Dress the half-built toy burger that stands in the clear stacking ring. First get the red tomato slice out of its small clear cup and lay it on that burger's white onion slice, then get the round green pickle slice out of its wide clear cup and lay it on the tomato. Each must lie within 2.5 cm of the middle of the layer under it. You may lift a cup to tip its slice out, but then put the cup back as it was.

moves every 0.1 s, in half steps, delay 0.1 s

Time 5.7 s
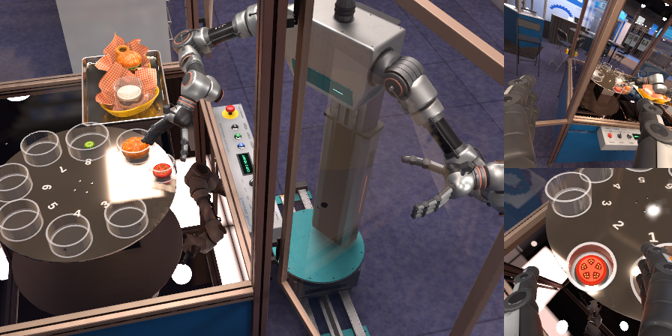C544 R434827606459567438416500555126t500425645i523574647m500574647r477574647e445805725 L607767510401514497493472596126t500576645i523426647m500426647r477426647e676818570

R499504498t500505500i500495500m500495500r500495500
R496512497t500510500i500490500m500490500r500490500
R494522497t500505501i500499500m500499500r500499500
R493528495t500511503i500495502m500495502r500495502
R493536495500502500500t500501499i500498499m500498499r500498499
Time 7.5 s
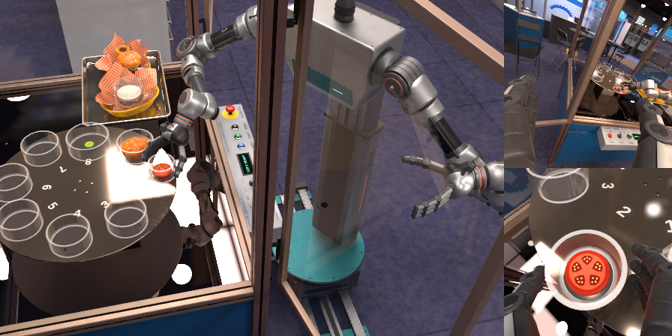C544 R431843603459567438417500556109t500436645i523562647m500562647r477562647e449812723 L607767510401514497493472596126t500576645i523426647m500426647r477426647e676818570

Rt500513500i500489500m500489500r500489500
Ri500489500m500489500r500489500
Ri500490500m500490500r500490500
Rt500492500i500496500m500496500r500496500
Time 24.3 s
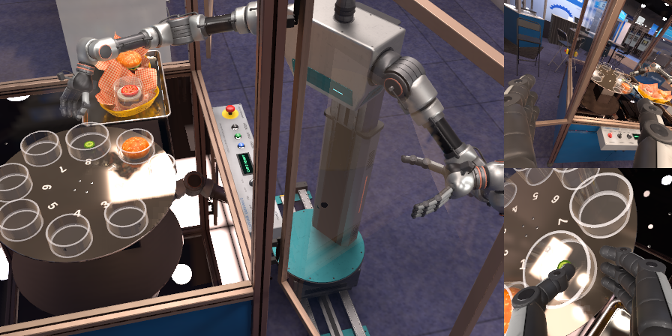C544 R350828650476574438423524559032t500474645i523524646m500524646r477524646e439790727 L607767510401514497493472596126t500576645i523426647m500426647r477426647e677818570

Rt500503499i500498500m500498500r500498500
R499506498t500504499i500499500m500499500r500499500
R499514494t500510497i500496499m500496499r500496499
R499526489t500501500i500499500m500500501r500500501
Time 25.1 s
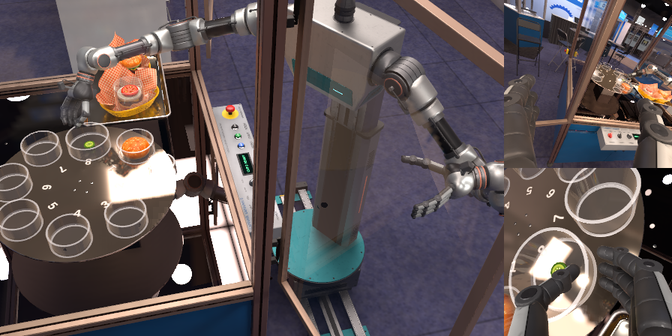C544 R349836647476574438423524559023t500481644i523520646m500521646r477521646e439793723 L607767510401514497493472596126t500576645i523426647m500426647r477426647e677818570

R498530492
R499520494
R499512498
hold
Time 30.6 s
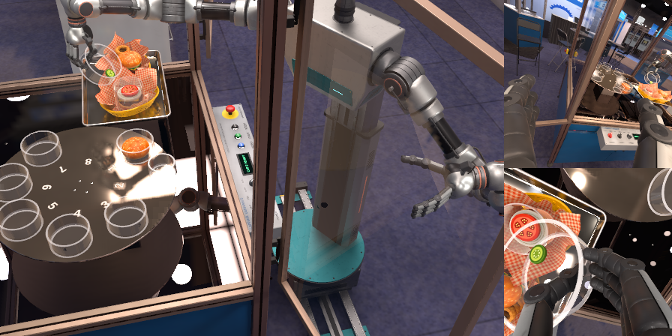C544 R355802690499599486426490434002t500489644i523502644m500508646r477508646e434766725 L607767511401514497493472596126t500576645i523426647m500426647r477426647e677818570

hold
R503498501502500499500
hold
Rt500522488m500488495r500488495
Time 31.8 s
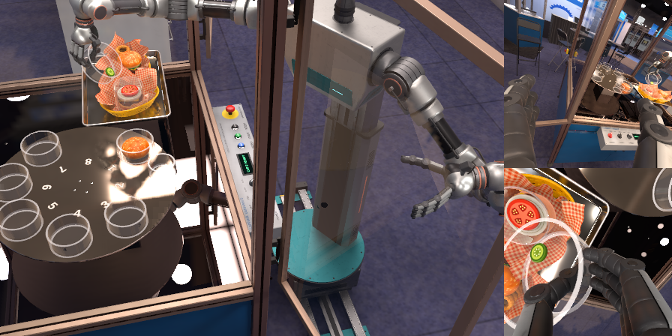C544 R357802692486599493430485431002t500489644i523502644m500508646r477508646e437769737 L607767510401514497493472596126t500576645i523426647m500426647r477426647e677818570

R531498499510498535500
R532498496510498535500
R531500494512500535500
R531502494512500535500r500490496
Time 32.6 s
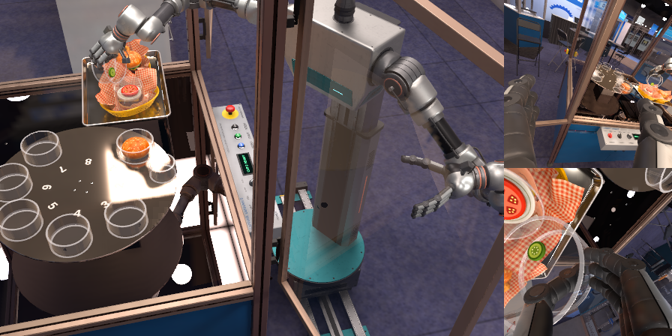C544 R369802691438578507444462426002t500489644i523503644m500508646r477507646e448768760 L607767510401514497493472596126t500576645i523426647m500426647r477426647e677818570

R524504494509498525500i500490495r500491496
R522506495508500523500
R520508496508500523500
R519508494508500523500
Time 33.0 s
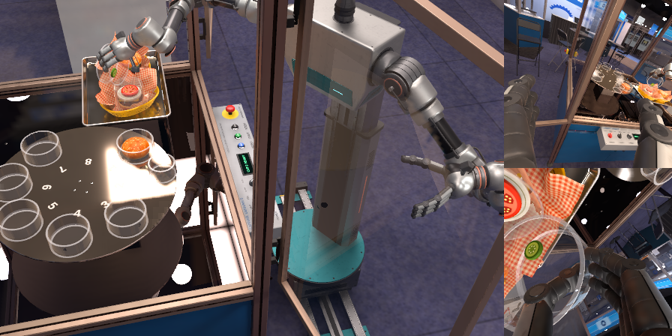C544 R374803690424563511453456424002t500489644i523504644m500508646r477506646e450769763 L607767510401514497493472596126t500576645i523426647m500426647r477426647e677818570

R519508494508500523500
R519508494509500525500
R519508494509500525500
R519508494508500523500i500489495r500493497
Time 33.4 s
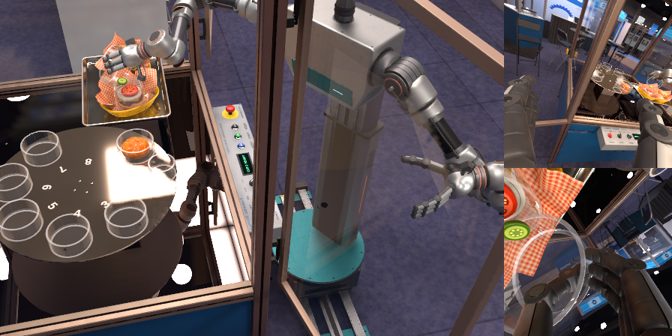C544 R378804689413548514461452421001t500489644i523504644m500508646r477505646e450771763 L607767510401514497493472596126t500576645i523426647m500426647r477426647e677818570

R516510496508500523500
R515510494508500523500
R513510495510500522500
R512508496508500519500
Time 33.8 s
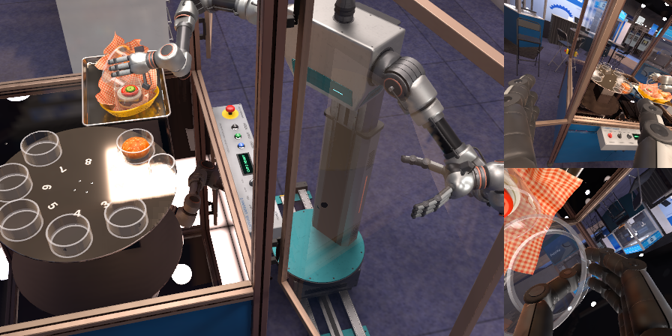C544 R382806688406531516470450419001t500489644i523504644m500508646r477505646e450775761 L607767510401514497493472596126t500576645i523426647m500426647r477426647e677818570

R510506497505500513500i500488494r500494497
R506504499505500509500
hold
hold
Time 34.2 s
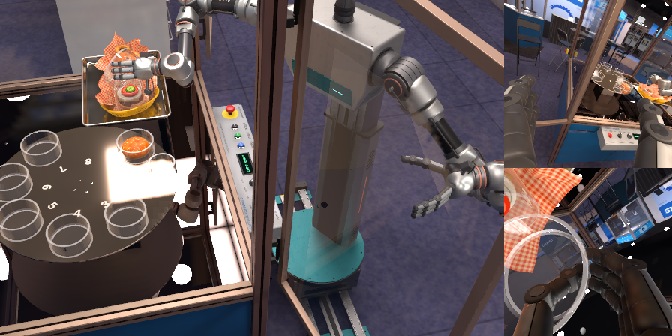C544 R383808687404521517475451417001t500489644i523505645m500508646r477505646e449778760 L607767510401514497493472596126t500576645i523426647m500426647r477426647e677818570

R502498499501502502500i500486493r500495498
hold
hold
R496494502500500496500
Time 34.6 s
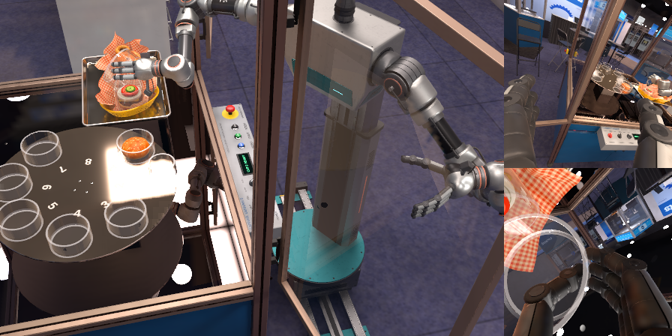C544 R384808687403520517475450417001t500489644i523505645m500508646r477505646e449779759 L607767510401514497493472596126t500576645i523426647m500426647r477426647e677818570

R493486504499500489500
R488476504497500481500
R485468506493500474500
R482462505491500471500
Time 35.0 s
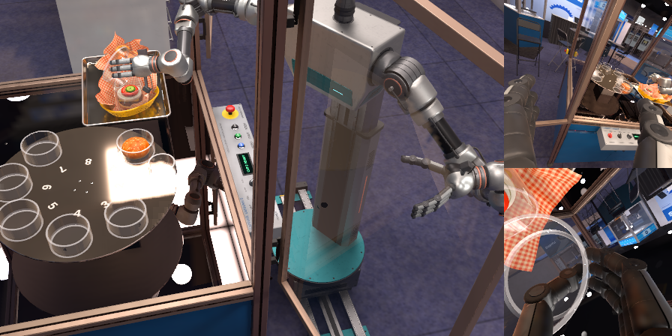C544 R382805688405527517471451418001t500489644i523505645m500508646r477505646e449776760 L607767510401514497493472596126t500576645i523426647m500426647r477426647e677818570

R479462500487502468500
R480468493482506471500
R481476485478512476500e488494482
R481484478475514479500e483500473
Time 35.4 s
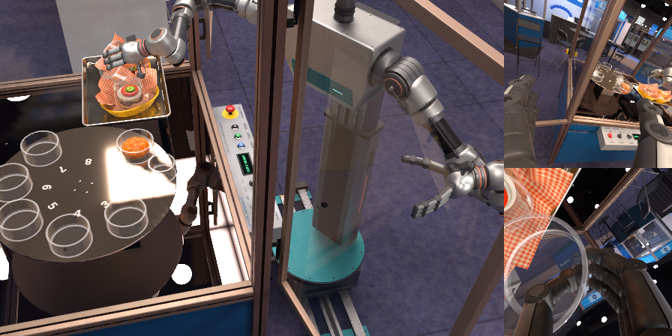C544 R378799688413547515460451423001t500489644i523505644m500508646r477505646e449771761 L607767511401514497493472596126t500576645i523426647m500426647r477426647e677818570

R483488473474516482500
R485490472473518483500
R483490473473518483500
R481492474473518483500
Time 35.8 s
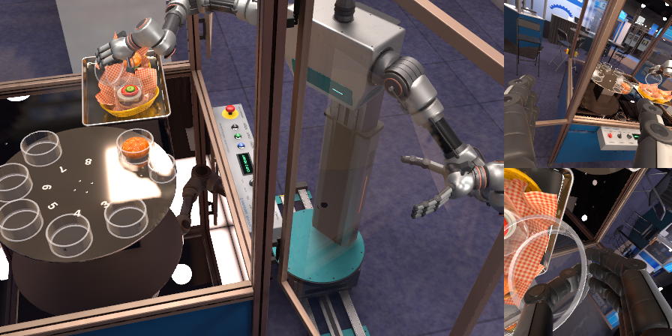C544 R374796682424564513442443441001t500489644i523504644m500508646r477506646e445773755 L607767510401514497493472596126t500576645i523426647m500426647r477426647e677818570

R481492474473518483500
R483494473473518483500
R483494473473518483500
R481496474473518483500
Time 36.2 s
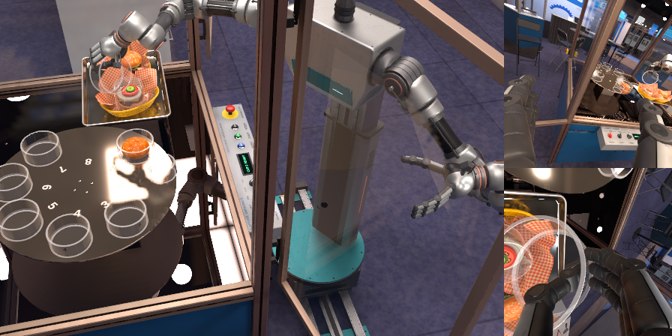C544 R370796677435575507428441463001t500489644i523503644m500508646r477506646e442774747 L607767510401514497493472596126t500576645i523426647m500426647r477426647e677818570

R482498476473518483500
R484498475471518484500
R484500475471518484500
R481502474473518483500e493502474
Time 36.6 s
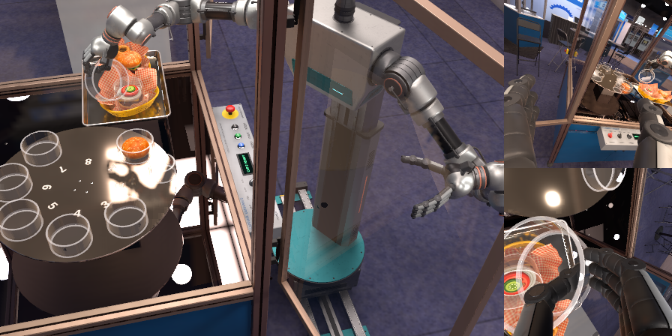C544 R366796671446584498417446486001t500489644i523503644m500508646r477507646e439776740 L607767510401514497493472596126t500576645i523426647m500426647r477426647e677818570

R481506474473518483500e494502476
R482510476472518481500i500489494r500492496e496504480
R484514475472518481500
R482514476473518483500
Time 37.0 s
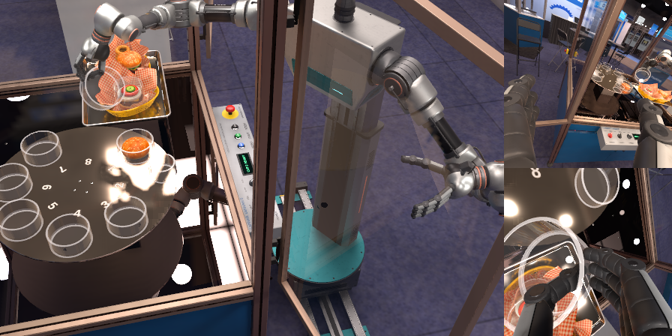C544 R362798665456589486410457509001t500489644i523502644m500508646r477507646e438777735 L607767510401514497493472596126t500576645i523426647m500426647r477426647e676818570

R482518476471518484500
R482518476471518484500
R482518476473518483500
R482522476472518481500i500491495r500490496
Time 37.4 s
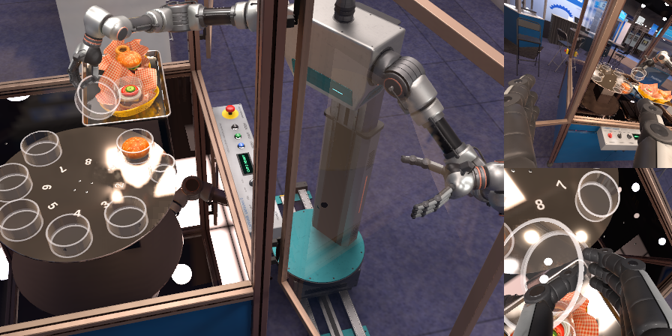C544 R358802659465589472408473529001t500489644i523502643m500508646r477508646e437779730 L607767510401514497493472596126t500576645i523426647m500426647r477426647e676818570

R484528475470518482500
R484530475471518484500
R483532477471518484500
R483534477470518482500
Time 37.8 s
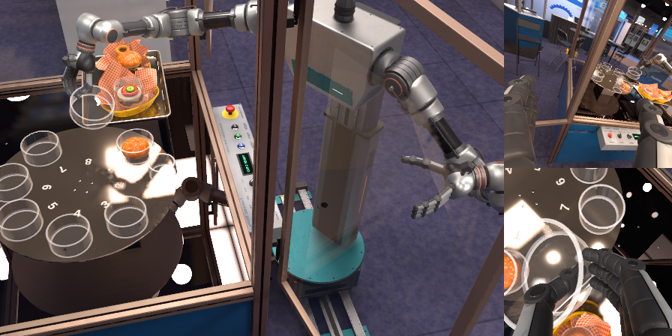C544 R354808653471586458411493546001t500489644i523502643m500508646r477508646e437783726 L607767510401514497493472596126t500576645i523426647m500426647r477426647e676818570

R483536477471518484500
R485540476474518485500
R488544482478516485500
R492552486483510489500e505518493
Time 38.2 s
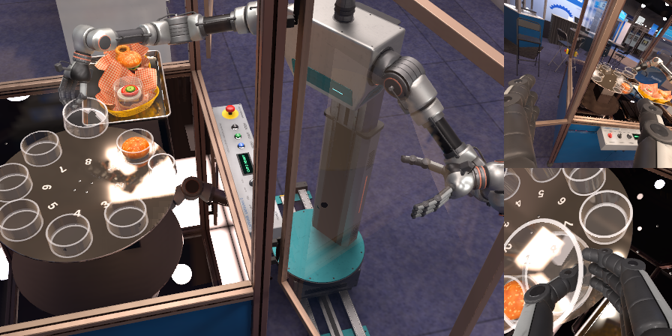C544 R350816647475579444419514556002t500489644i523502643m500508646r477508646e438788722 L607767510401514497493472596126t500576645i523426647m500426647r477426647e677818570

R493562492488506495500
R498566496
R502566499
R501554502
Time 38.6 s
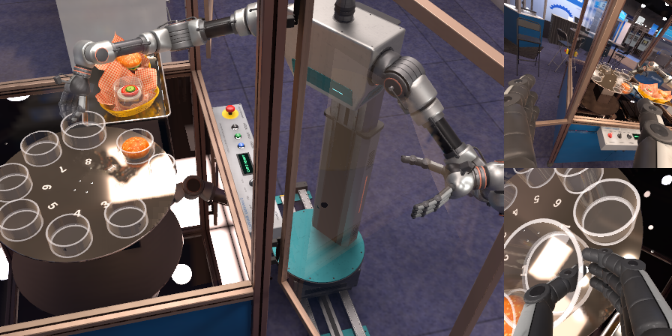C544 R348830645476575438423524559002t500489644i523502643m500508646r477508646e439792720 L607767510401514497493472596126t500576645i523426647m500426647r477426647e677818570

R501544502i500492497
R503532501
R503524501
R501514502
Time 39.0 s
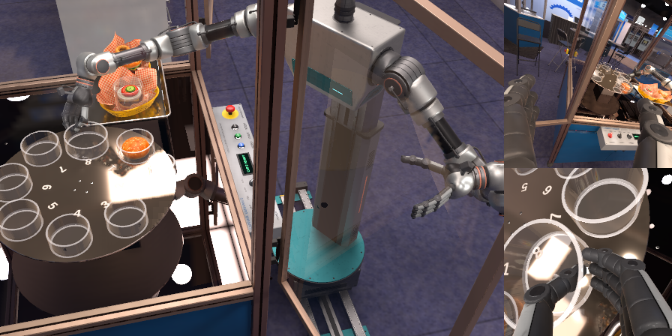C544 R348840645476575438423523559002t500489644i523502644m500508646r477508646e440796718 L607767510401514497493472596126t500576645i523426647m500426647r477426647e676818570

R500508500499500498500
hold
hold
Ri500491495
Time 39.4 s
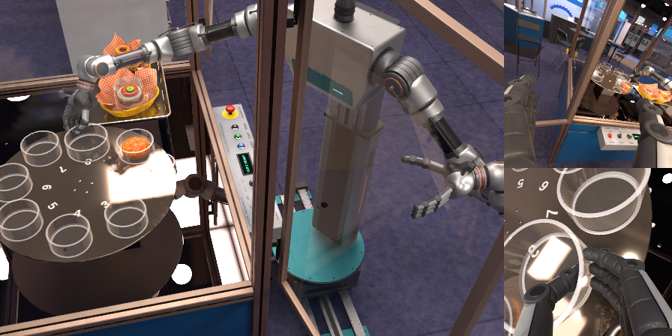C544 R348843645476575438423524559001t500489644i523502644m500508646r477507646e440797717 L607767510401514497493472596126t500576645i523426647m500426647r477426647e676818570

hold
Rt500517491i500493496m500490496r500493497
Rt500506498i500498499m500497499r500498499
Rt500499500i500501500m500501500r500501500
R500500500t500499500i500501500m500501500r500501500
Rt500498500i500502500m500502500r500502500
Rt500498499i500503500m500502500r500503500
Rt500495499i500508500m500507499r500507500
Rt500492500i500512502m500509500r500509501
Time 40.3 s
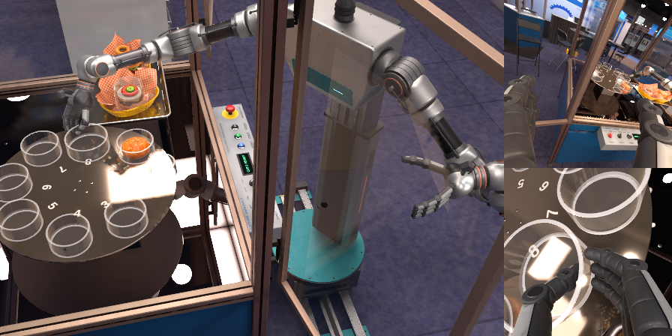C544 R348843645476575438423524559008t500486645i523505644m500511647r477510646e440797717 L607767510401514497493472596126t500576645i523426647m500426647r477426647e676818570

Rt500494500i500511502
Rt500497501i500508502
Rr500502500
R501494502i500503500
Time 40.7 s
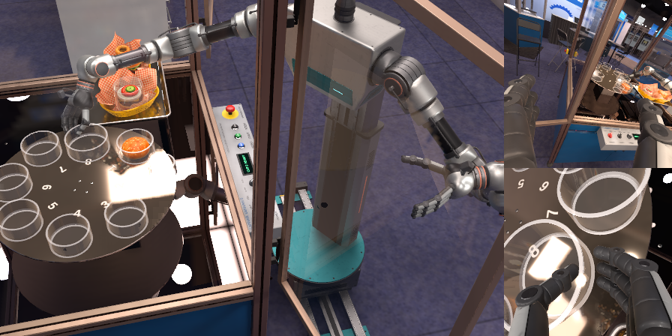C544 R348843645476575438423524559022t500480645i523517646m500519647r477518647e440797717 L607767510401514497493472596126t500576645i523426647m500426647r477426647e676818570

R502484504i500502500
R504472507
R503460510
R504448512
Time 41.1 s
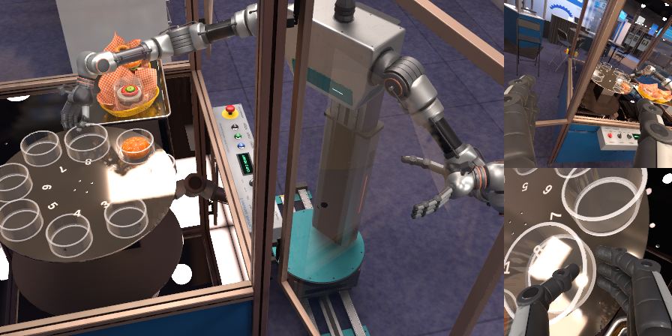C544 R349838646476575438423524559022t500480645i523519646m500519647r477519647e440796719 L607767510401514497493472596126t500576645i523426647m500426647r477426647e676818570

R506440511t500497500i500502500m500502500r500503500
R513436511t500492500i500508500m500508500r500508500
R521430509t500486500i500513500m500513500r500513500
R531424511t500483500i500517500m500517500r500517500e500474546
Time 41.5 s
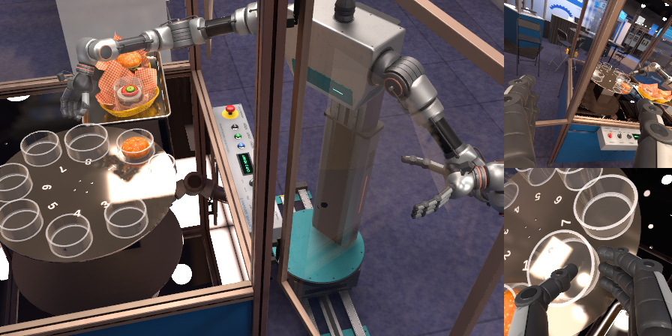C544 R351825648476575438423524559029t500476645i523523646m500523647r477523647e440793725 L607767510401514497493472596126t500576645i523426647m500426647r477426647e676818570

R537418509t500481500i500519500m500519500r500519500e502468549
R543414508t500481500i500518500m500518500r500518500e504470546
R547414506
R544422506
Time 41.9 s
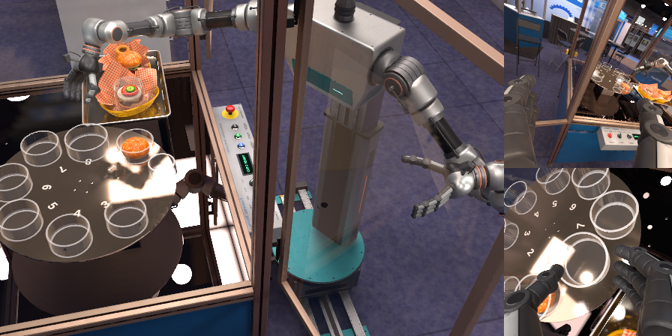C544 R360807650475575438423523559070t500456646i523544647m500544647r477544647e440787735 L607767511401514497493472596126t500576645i523426647m500426647r477426647e676818570

R537434505
R526454502499500498500
R516470500
R507486501
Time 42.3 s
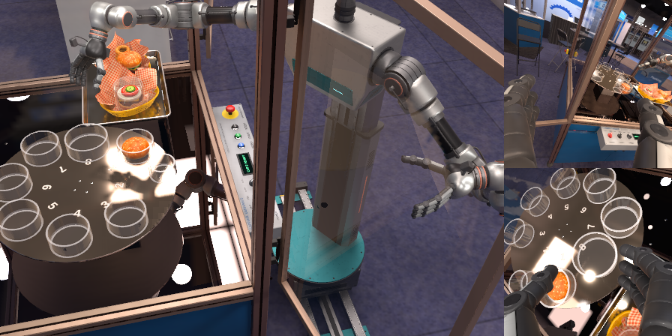C544 R367794651475575438423524560080t500451645i523548647m500548647r477548647e441782740 L608767510401514497493472596126t500576645i523426647m500426647r477426647e676818570

hold
hold
hold
hold
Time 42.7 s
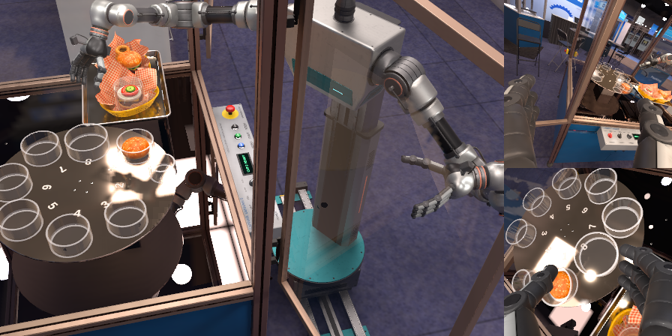C544 R367793651476575438423524559080t500451645i523548647m500548647r477548647e441782741 L607767510401514497493472596126t500576645i523426647m500426647r477426647e676818570

hold
hold
hold
hold
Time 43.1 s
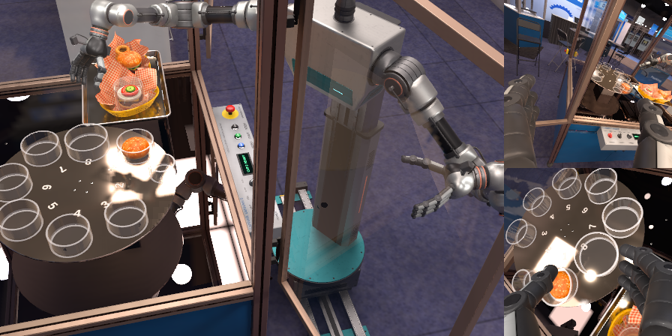C544 R367793651476575438423524559080t500451645i523548647m500548647r477548647e441782741 L607767510401514497493472596126t500576645i523426647m500426647r477426647e676818570

done
